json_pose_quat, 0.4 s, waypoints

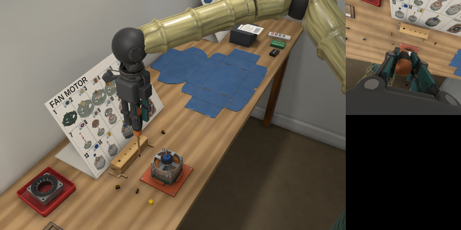R 712 -240 265, 0 0 -100, -8 -100 0, 27. Camera 277 323 921, 36 -64 -68, -87 -50 0
{"arm": {"position": [0.712, -0.240, 0.265], "rotation": [0.001, 0.999, -0.040, 0.002], "gripper": 0.027}}

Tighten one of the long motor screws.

{"arm": {"position": [0.673, -0.251, 0.257], "rotation": [0.004, 0.997, -0.076, -0.001], "gripper": 0.000}}
